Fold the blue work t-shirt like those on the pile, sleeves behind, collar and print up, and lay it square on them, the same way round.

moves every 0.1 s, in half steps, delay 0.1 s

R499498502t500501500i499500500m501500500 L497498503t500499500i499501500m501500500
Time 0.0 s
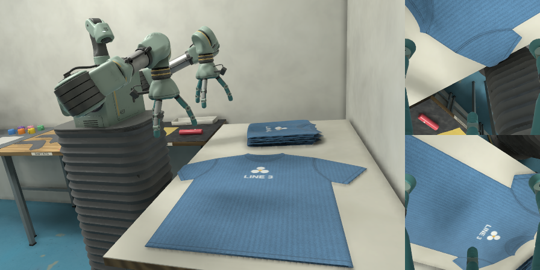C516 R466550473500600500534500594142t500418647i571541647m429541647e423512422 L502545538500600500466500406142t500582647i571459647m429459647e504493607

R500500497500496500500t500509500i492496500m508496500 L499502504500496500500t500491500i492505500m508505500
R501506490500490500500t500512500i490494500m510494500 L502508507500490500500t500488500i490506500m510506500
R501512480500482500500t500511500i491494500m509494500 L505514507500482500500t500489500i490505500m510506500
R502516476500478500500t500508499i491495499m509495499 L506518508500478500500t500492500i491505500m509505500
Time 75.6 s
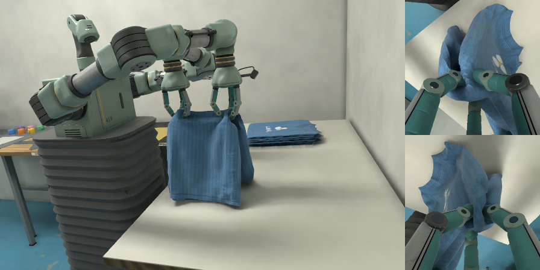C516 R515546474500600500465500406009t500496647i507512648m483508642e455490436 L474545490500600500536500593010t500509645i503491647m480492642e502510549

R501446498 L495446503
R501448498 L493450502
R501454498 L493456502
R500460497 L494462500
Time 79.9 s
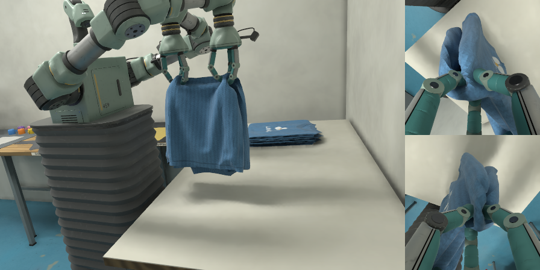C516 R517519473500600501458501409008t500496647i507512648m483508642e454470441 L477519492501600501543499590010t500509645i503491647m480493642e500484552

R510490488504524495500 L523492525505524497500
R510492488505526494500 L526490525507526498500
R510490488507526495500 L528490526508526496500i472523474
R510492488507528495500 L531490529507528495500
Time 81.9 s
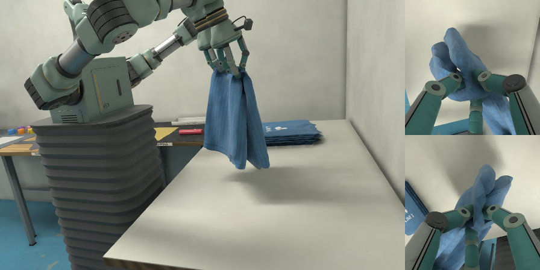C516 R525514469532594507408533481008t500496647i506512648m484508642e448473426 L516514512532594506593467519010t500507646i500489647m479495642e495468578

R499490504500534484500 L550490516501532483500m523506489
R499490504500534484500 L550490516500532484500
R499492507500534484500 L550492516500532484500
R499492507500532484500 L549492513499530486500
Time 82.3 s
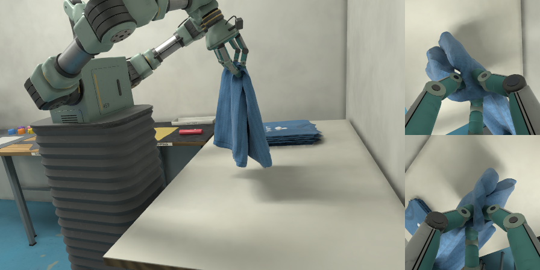C516 R526513470542591500409542500008t500496647i506512648m484508642e448472426 L526513514542591500591458500010t500507646i499489647m479495643e495470583

R498492509499530486500 L546492510499530486500
R498490509499530486500 L545492509499528486500
R499490510497530487500 L542492509497528485500
R498492512496528486500e514496527 L540492508496526486500i474527473
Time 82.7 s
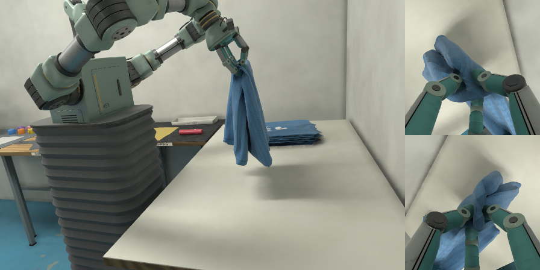C516 R526512472548587491414549516008t500496647i506512648m484508642e448471428 L535512515548587491586451483010t500507645i499489646m478495643e496473589

R498492512495526488500 L539490507496524486500
R498492509496526489500i469473471 L537492505496522489500
R498492509496524489500 L535492506496522489500
R499494507496522489500 L530492504496520489500
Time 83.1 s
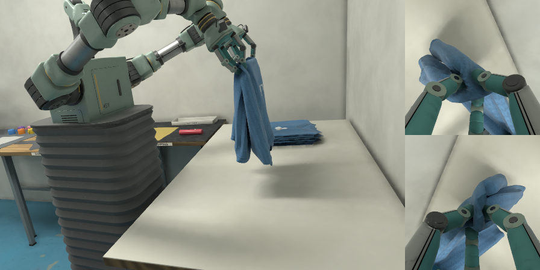C516 R527511474553583481422556527008t500496647i506512648m484508642e450469432 L542511516552583481578444472010t500507645i498489646m478496642e496477594

R498494509495520491500 L527492505496518489500
R498494506496518492500 L524494502496514492500
R496494502 L516494503497510495500
hold
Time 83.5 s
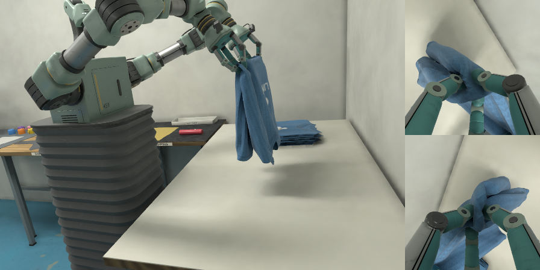C516 R528511476555579473429561535008t500496647i506512648m484508642e451467437 L548511516554580473571440464011t500506645i498489646m478496642e497480597

hold
hold
hold
hold
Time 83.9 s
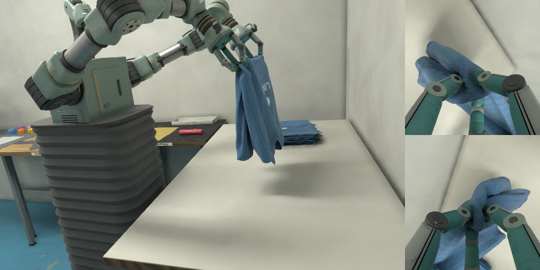C516 R528511476555579472430562536008t500496647i506512648m484508642e451467438 L549511516554579471570439463011t500506645i498489646m478496643e497481598

hold
hold
Rt500526482
hold
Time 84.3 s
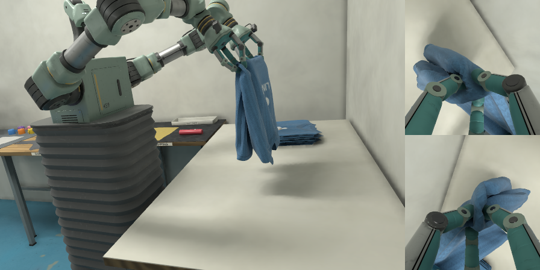C516 R528511477555579472430562536008t500496647i506512648m484508642e451467438 L549511516554579471570439463011t500506645i498489646m478496643e497481598

hold
hold
hold
hold
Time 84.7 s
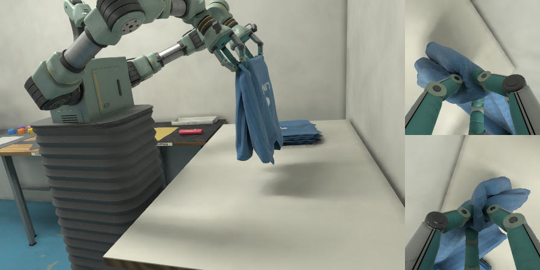C516 R528511476555579472430562536008t500497647i506512648m484508642e451467438 L549511516554579471570439463011t500506645i498489646m478496643e497481598

hold
hold
hold
hold
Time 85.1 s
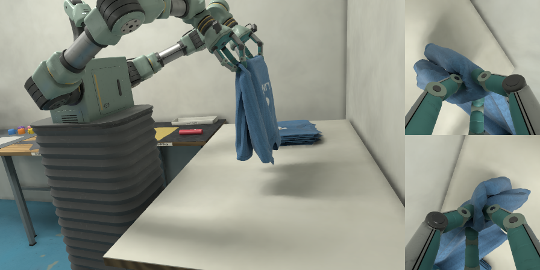C516 R528511476555579472430562536008t500497647i506512648m484508642e451467438 L549511516554579471570439463011t500506645i498489646m478496643e497481598

hold
hold
hold
hold
B500505500
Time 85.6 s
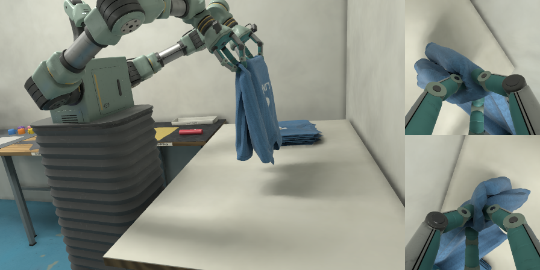C516 R528511476555579472430562536008t500497647i506512648m484508642e451467438 L549511516554579471570439463011t500506645i498489646m478496643e497481598

B500515500
R496496499500502500500 B500527500
B499537499
B499547500
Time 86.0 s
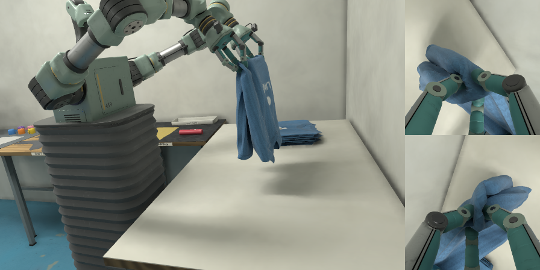C516 R530511481555579472430561537008t500496647i506512648m484508642e453467443 L550510520554579472570439462011t500506645i498489646m478496643e499481603

B499554500
B499559500
B499561499
L498494499 B499561499
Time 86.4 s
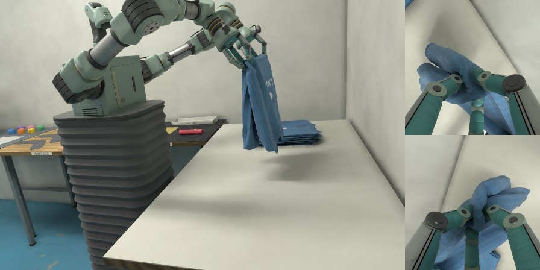C516 R537511505555579472430562536008t500496647i506512648m484508642e460467463 L558511544554579471570439463011t500506645i498489646m478496643e505481623

B499559499
B499554500
B499547500
B500538500
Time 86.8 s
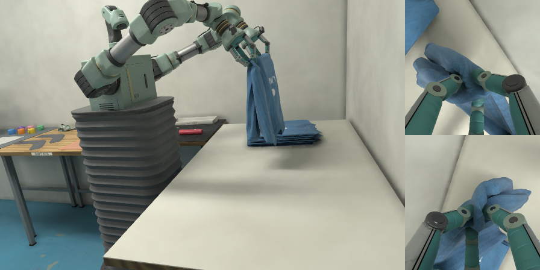C516 R546511529554579471430562536008t500496647i506512648m484508642e469467490 L567511568554579471570439463011t500506645i498489646m478496643e515481650

B500527500
B500515500
B500507503
B500507515
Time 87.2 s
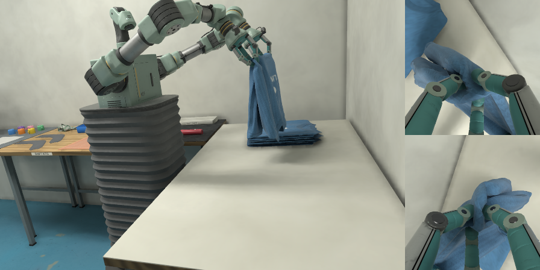C516 R549511536554579471430562536008t500496647i506512648m484508642e471467497 L570511575554579471570439463011t500506645i498489646m478496643e518481656

B501513533
B501521550
R501496517 B502528561
B501531567
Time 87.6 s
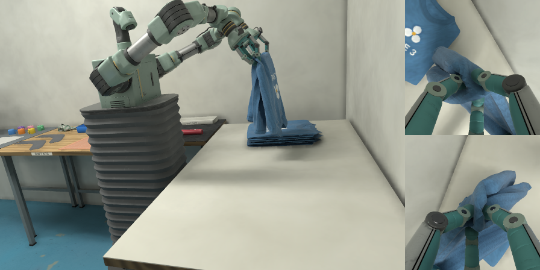C516 R554511554557579478427561530008t500496647i506512648m484508642e480467507 L571510595557579477573439470011t500507645i498489646m478496643e513481670

B501530567
B501526560
B501520547
B501513529
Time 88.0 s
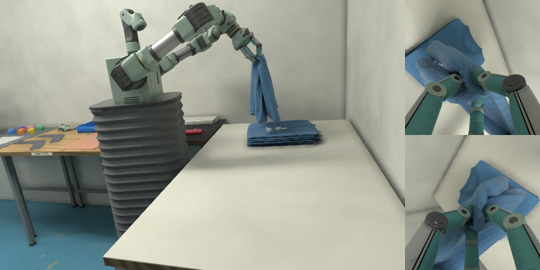C516 R562511599560579488422562514008t500496647i506513648m484508642e499467538 L570511642560579488578439485011t500507645i498489646m478496643e497481704

B500505512
hold
hold
hold
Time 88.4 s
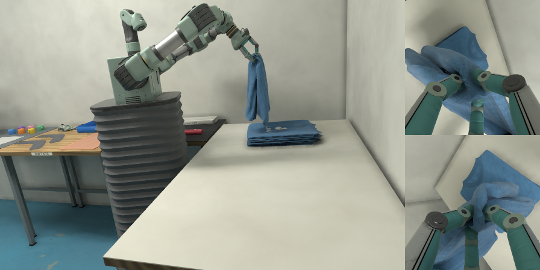C516 R562511601561579490422562513008t500496647i506513648m484508642e501467541 L570510645560579489578439486011t500507645i498489646m478496643e495481707

hold
hold
hold
hold
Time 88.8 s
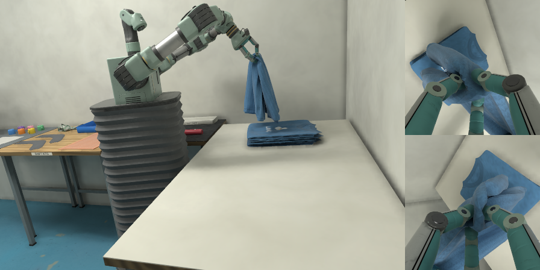C516 R562511602561579490422562513008t500496647i506513648m484508642e501467541 L570511646560579489578439487011t500507645i498489646m478496643e495481707

hold
R497498495 L497496495500500500500
R497498497500500500500
hold
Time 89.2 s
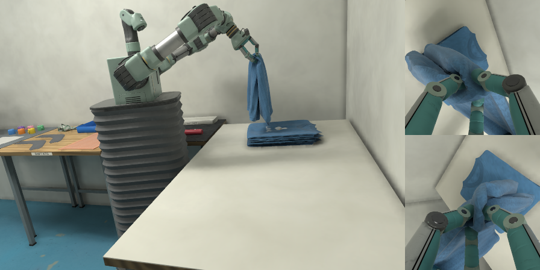C516 R562511601561579490422561513008t500496647i506513648m484508642e501467541 L570511645560579489578439486010t500507645i498489646m478496643e495481707

hold
hold
L497496500
hold
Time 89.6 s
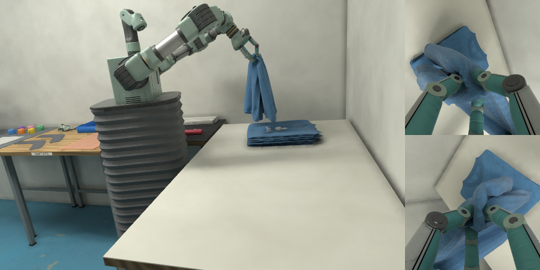C516 R562511602561579490422561512008t500496647i506513648m484508642e501467542 L570511645560579489578439486010t500507645i498489646m478496642e495481707

hold
hold
hold
hold
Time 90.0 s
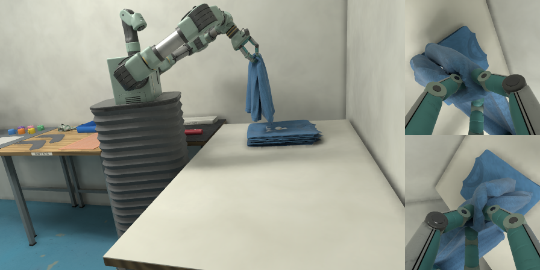C516 R562511602561579490422561512008t500496647i506513648m484508642e501467542 L570511645560579489578439486010t500507645i498489646m478496642e495481707

hold
hold
hold
hold
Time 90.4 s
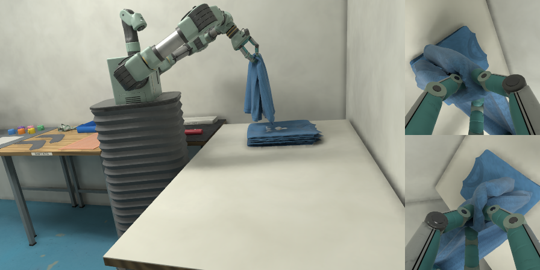C516 R562511602561579490422561512008t500496647i506513648m484508642e501467542 L570511645560579489578439486010t500507645i498489646m478496642e495481707

hold
hold
hold
hold
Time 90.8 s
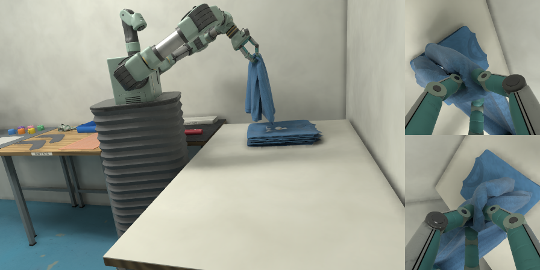C516 R562511602561579490422561512008t500496647i506513648m484508642e501467542 L570511645560579489578439486010t500507645i498489646m478496642e495481707

hold
hold
hold
hold
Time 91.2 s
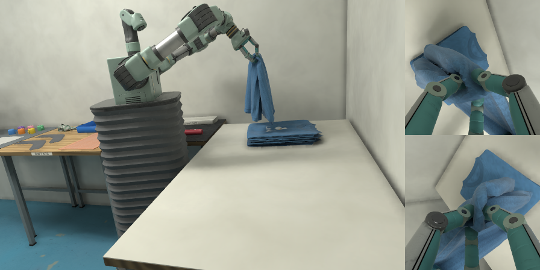C516 R562511602561579490422561512008t500496647i506513648m484508642e501467542 L570511645560579489578439486010t500507645i498489646m478496642e495481707

hold
hold
hold
hold
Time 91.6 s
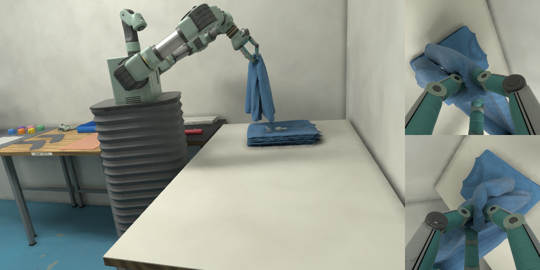C516 R562511602561579490422561512008t500496647i506513648m484508642e501467542 L570511645560579489578439486010t500507645i498489646m478496642e495481707

hold
hold
hold
hold
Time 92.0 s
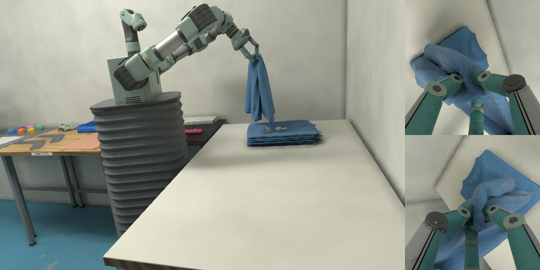C516 R562511602561579490422561512008t500496647i506513648m484508642e501467542 L570511645560579489578439486010t500507645i498489646m478496642e495481707

hold
hold
hold
L498494499
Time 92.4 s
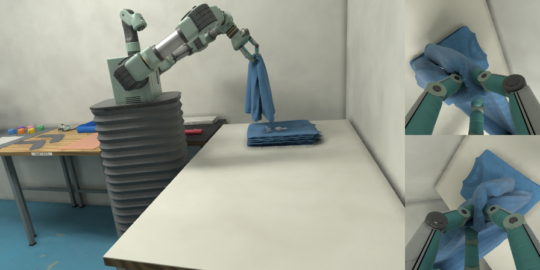C516 R562511602561579490422561512008t500496647i506513648m484508642e501467542 L570511645560579489578439486010t500507645i498489646m478496642e495481707

R498496493
R501496493500500497500 L503494497500500497500
R505496491 L505496497
R508496491501502496500 L509496495500500494500
R515496489500502494500 L514496496500498494500
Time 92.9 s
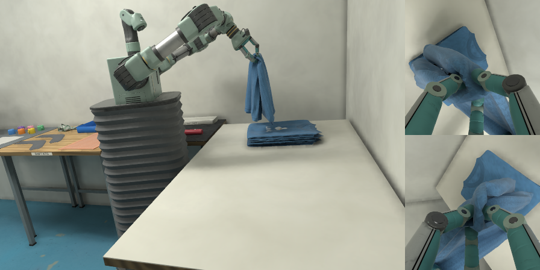C516 R563511602561578490423562512008t500496647i506513648m484508642e501467542 L570511645561579489577438486010t500507645i498489646m478496642e495482707

R519496487500502494500 L518494494498498493500
R523498485498500493500 L525494492499500492500
R527498483498502490500 L530496489498500490500
R534498481497502487500 L536498488499500489500
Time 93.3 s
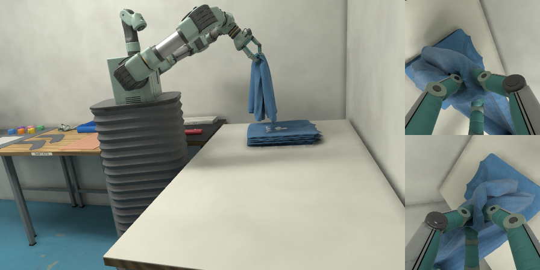C516 R567511600564576489425565512008t500496647i506513648m484508642e502468541 L575511644564576488575435486010t500507645i498489646m478496642e497483705

R540498481499502486500 L540498487497500487500
R544498479499502486500 L546496486497500485500
R548498477499502483500 L550498484499500483500
R552498476497502482500 L555498484497500482500
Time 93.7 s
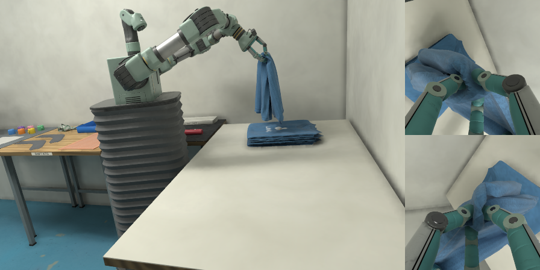C516 R573511598569571488430570512008t500496647i506513648m484508642e503470541 L581511641568572487571430487010t500507645i498489646m478496642e499485703

R556500474497502482500 L558498481497500482500
R562500473495502481500 L562498479495500481500
R564500473497502479500 L565498479497500479500
R564502473497502479500e510524506 L568502479495500478500
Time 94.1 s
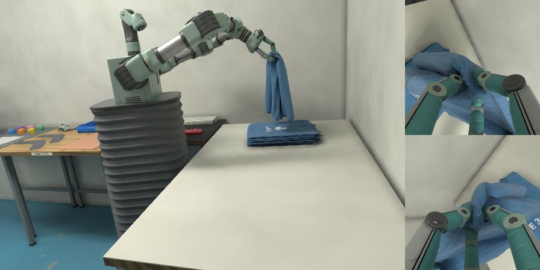C516 R584511595576564486437577511008t500496647i506512648m484508642e504474541 L592511638575564485563423488010t500507646i498489646m478496642e503489699

R566502472497502479500e509522508 L569504480497500476500
R566504472495502478500e507516514 L569504480497500476500
R566506472497502476500e510522516 L568504479495500478500
R566508472497502476500e509522521 L568508479495500478500
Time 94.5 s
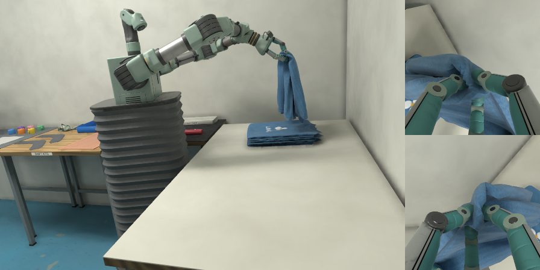C516 R596512591583554484447584509008t500496647i505512648m484507642e506477543 L604512634583553483552416489010t500507646i498489646m478496642e507495693

R566510472497502479500e510530522 L566508480495500478500
R562510473497500479500t500527482 L565510482495500478500
R559510474497502479500 L562510482497500479500
R556512474495502481500m517492490e515548523 L559512482495500481500
